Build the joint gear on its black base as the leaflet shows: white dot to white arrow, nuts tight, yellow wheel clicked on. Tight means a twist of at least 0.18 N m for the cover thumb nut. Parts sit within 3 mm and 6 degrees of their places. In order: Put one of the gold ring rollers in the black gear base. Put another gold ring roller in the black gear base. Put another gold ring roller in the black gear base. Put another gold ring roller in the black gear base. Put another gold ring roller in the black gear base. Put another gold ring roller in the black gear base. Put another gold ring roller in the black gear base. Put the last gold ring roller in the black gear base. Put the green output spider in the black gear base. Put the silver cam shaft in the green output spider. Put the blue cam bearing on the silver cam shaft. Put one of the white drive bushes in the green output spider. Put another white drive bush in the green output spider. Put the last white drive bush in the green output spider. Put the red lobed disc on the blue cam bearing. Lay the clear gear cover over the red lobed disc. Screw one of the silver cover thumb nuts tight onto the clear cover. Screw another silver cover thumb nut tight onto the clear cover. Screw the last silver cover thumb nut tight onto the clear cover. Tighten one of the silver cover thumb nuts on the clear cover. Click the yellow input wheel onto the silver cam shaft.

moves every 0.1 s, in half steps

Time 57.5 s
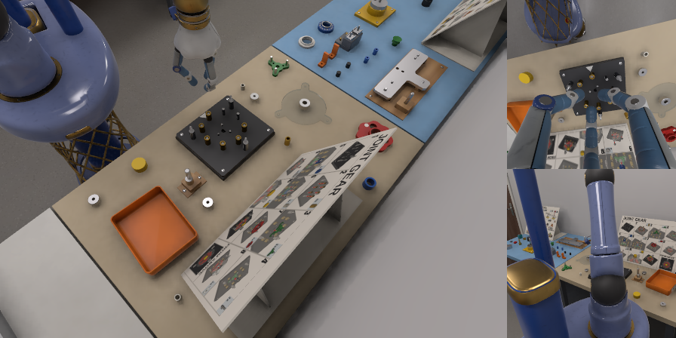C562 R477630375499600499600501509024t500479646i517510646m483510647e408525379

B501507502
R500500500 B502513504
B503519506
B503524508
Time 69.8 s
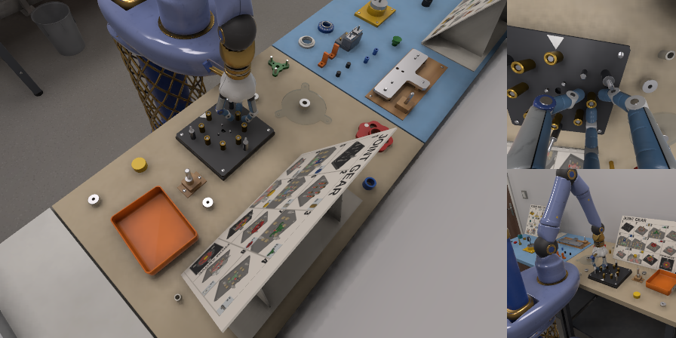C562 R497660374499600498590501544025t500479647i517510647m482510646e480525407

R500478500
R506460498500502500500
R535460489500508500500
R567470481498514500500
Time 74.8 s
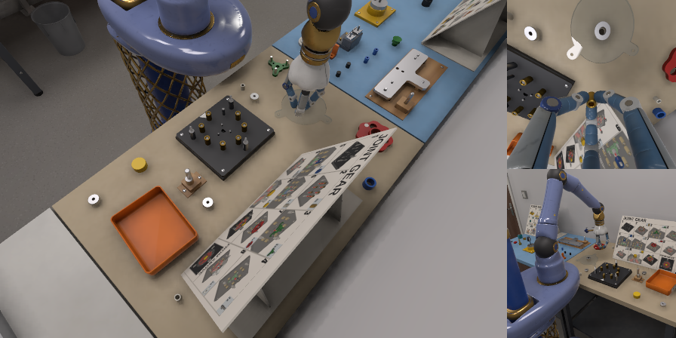C562 R533642369497600497575500434010t500487646i511506646m489506646e500529420

R407480547500512504500
R403482543500512502500
R400486537502512502500
R398492529502512504500
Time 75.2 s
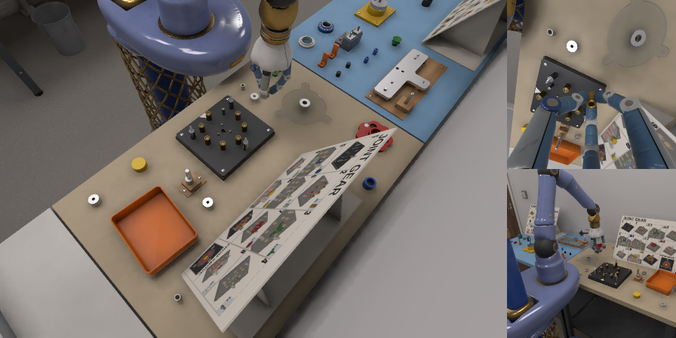C562 R512639377497600498569501427010t500487646i511506646m489506646e484520427

R397500519502512504500
R398508509500512502500
R406522501500510502500
R421534496500508504500
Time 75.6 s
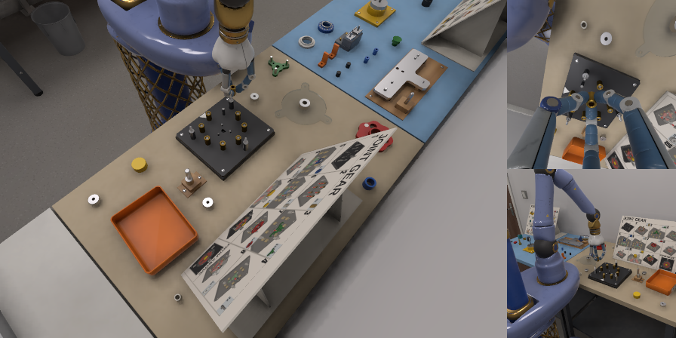C562 R492642379496600498563501422010t500487646i511506646m489506646e474517428

R449540494
R474540496500504502500i491494495m509494495
R490528499
R498514500
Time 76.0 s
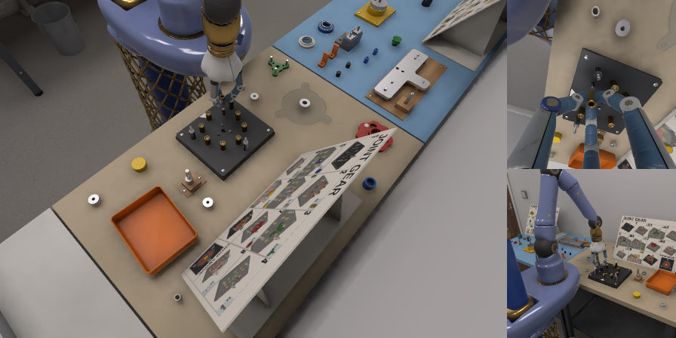C562 R487649378495600499561502421010t500487646i512506646m489506646e478519423

hold
hold
hold
R500514500500500496500
R500528500497500492500
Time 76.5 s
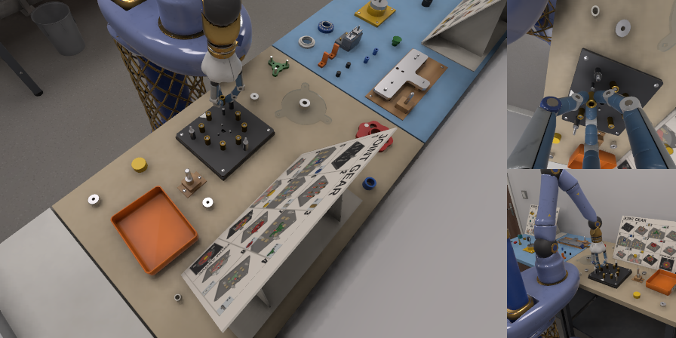C562 R487650378495600498561502421010t500487646i512506646m489506646e479519422

R498528500
R498520500
R500520500
R500524500
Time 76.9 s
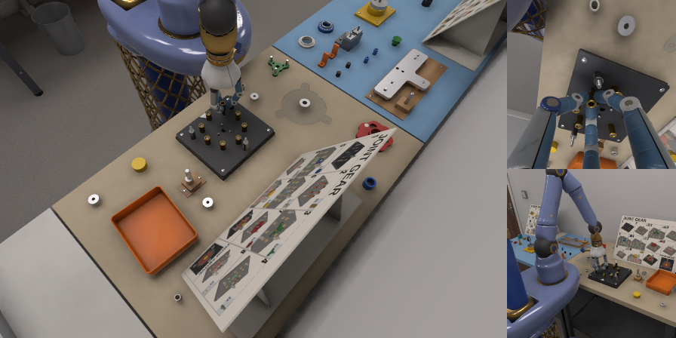C562 R486655378498600497561499421010t500487646i512506646m489506646e481521417

R500526500
R500522500
R500512500
R500504500
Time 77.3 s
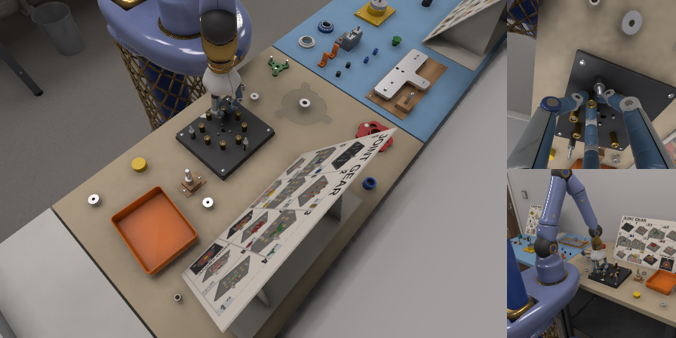C562 R487660378498600498561499421010t500487646i512506646m489506646e483524412

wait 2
Rt500504498i495497497m505497497
Rt500501500i499500500m501500500
Rt500499500i501500500m499500500
Rt500498500i501501500m499501500
Rt500498500i502501500m498501500
Rt500497500i502501500m498501500
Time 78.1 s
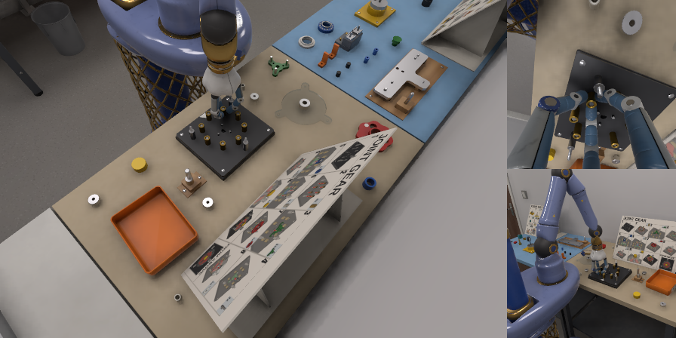C562 R487661378498600497561499421015t500484647i514507647m487507647e483524412

Rt500495500i504503500m495503500
hold
Ri503502500m497502500
hold
hold
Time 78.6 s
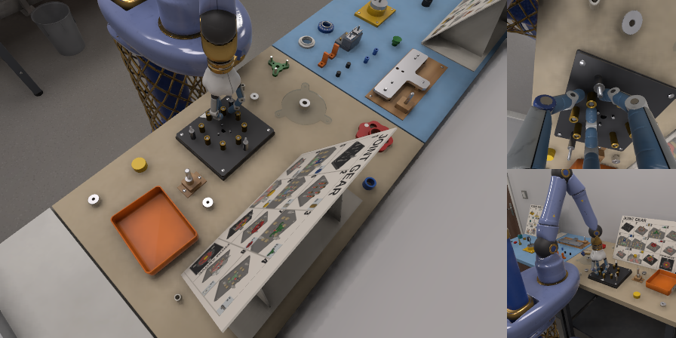C562 R487661378498600497561499421025t500480647i518510647m482510647e483524412

hold
R500478500
R502452502
R507430508502502498500
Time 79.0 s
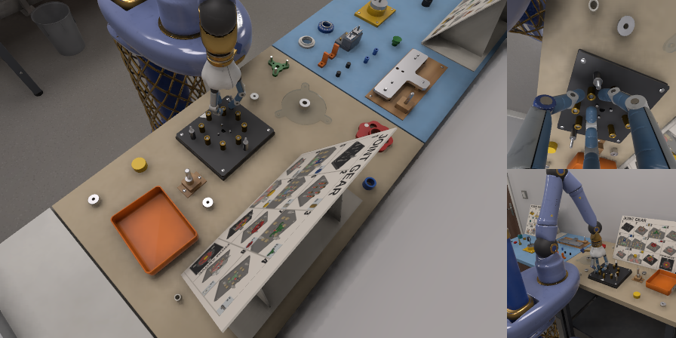C562 R487656378498600497561499421025t500480647i518510647m482510647e481521417

R513418517502504500500
R529424538502506500500
R546438561500506500500
R560466576502508500500
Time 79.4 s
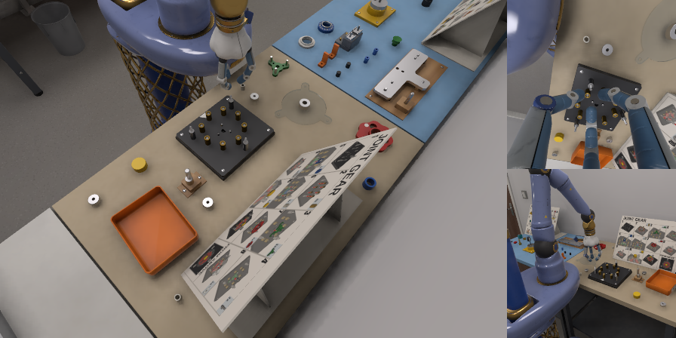C562 R494639388499600497558498418025t500480647i518510647m482510647e467515432

R568490583502508500500
R572508585502508500500
R572516585502508500500
R572524585504508500500
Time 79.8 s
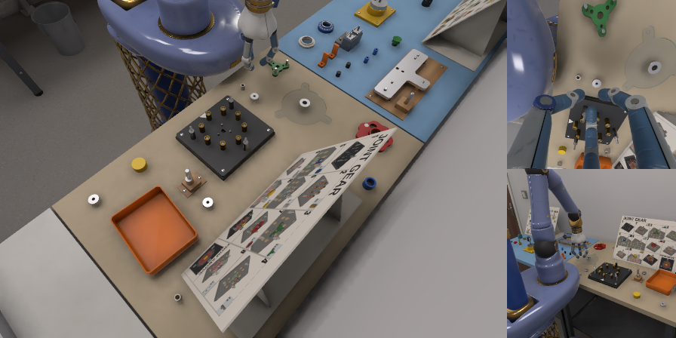C562 R509641406499600498553499415025t500480647i518510647m482510647e467515436

R572530581504508498500
R565538574
R555544564502506498500
R537546545e567520513
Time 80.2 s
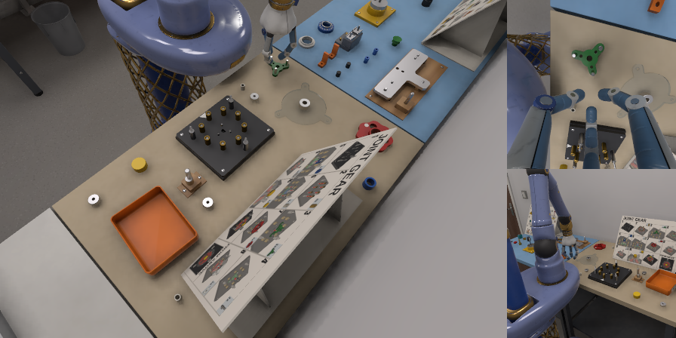C562 R522649420499600499549500413025t500480647i518510647m482510647e481517438

R522542525502502498500e555518508
R509526511e530510502
hold
hold
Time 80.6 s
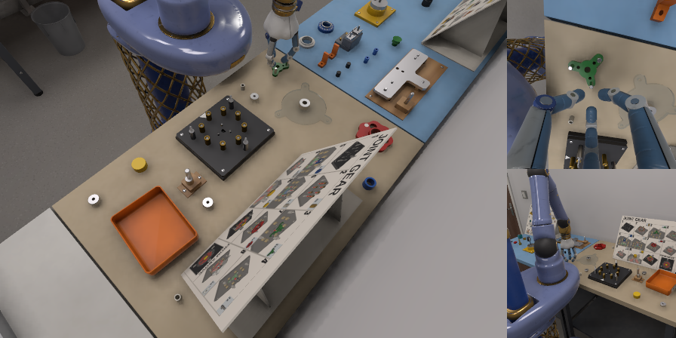C562 R524654423499600499548500413025t500480647i518510647m482510647e489520439

hold
R502514504t500502500i498499500m502499500
R504530506502502498500t500503499i495498498m505497498
R504540506t500502500i498499500m502499500
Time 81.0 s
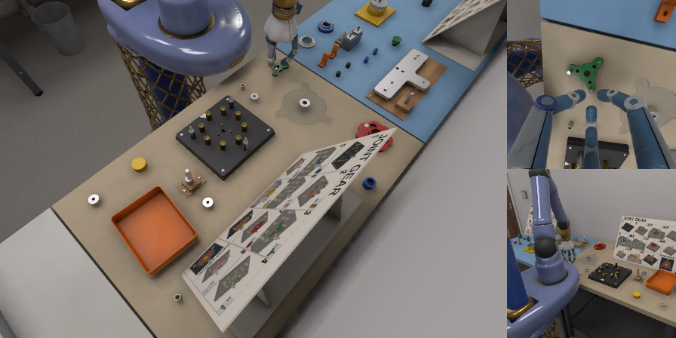C562 R525658423500600500548500412019t500482646i515509646m485509646e492521438

R502540504t500503499i497498499m503498499
R500534502t500500501i501500501m499501501
R500526500
R498516500
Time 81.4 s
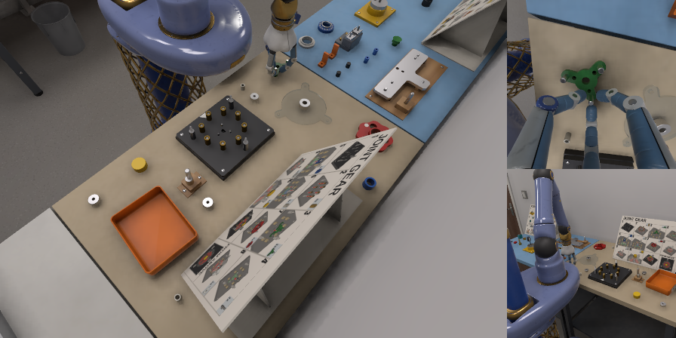C562 R525665424500600500548500412019t500482647i515508646m485509647e500526436

hold
R500500500
hold
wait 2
Rt500506500i496498500m505497500
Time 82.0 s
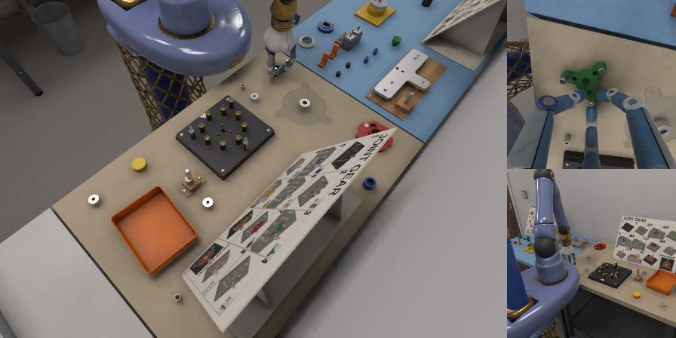C562 R525665424501600500548500412019t500482647i515509647m485509647e500526435

hold
Rt500506500i495498500m505497500
Rt500506500i495497500m505497500
Rt500506500i495497500m505497500
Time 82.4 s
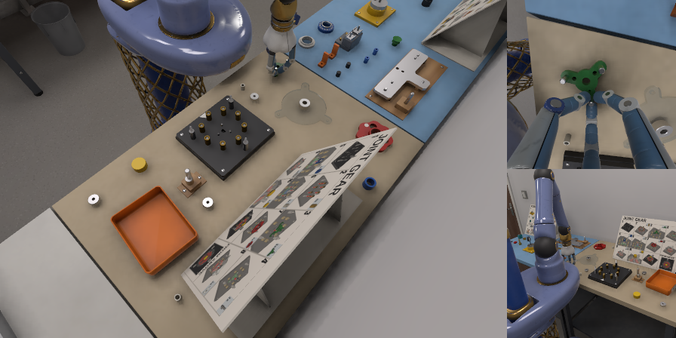C562 R525665424501600500548500412007t500489647i511506647m490506647e500526435

Rt500502499i495497499m501499499
Rt500506497i494497497m507496496
Rt500514492i485491490m517490489
Rt500517490i481489486m521488485
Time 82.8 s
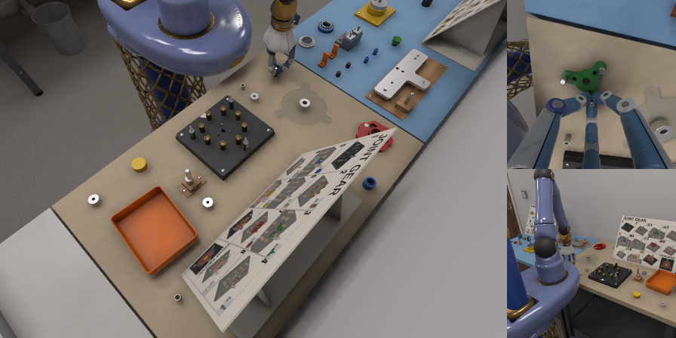C562 R525665424501600500548500412003t500492647i508505647m491505647e500526435

Rm520488486
Rt500515491
R498488498500496500500
R497468492500490500500
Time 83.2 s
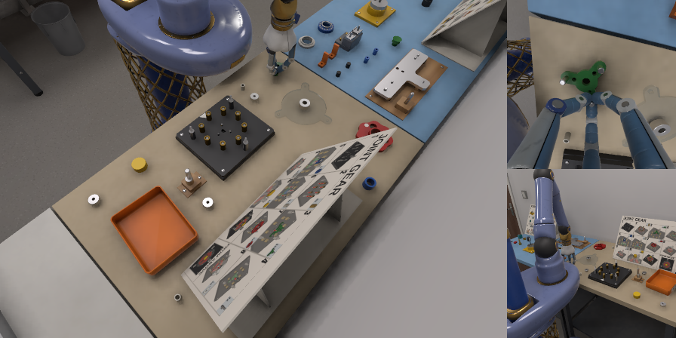C562 R525665424501600500549500413002t500492647i508504646m491505647e499525435

R488452477500480500500
R477446454500466500500
R467450434500452500500t500517490i480489485m522487484
R463456424500444500500t500519489i477488483m524485482
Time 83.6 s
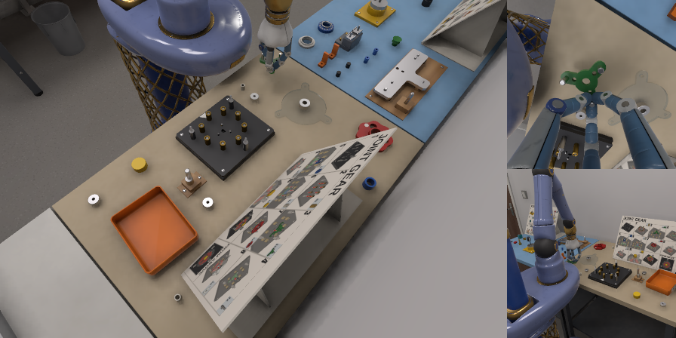C562 R519653413501600500572499430002t500492646i508504646m491505647e486520433

R460466423500440502500t500521487i475487481m526484479
R462472422498438502500
R464478422498438500500m527484479
R465480424498438500500t500520487
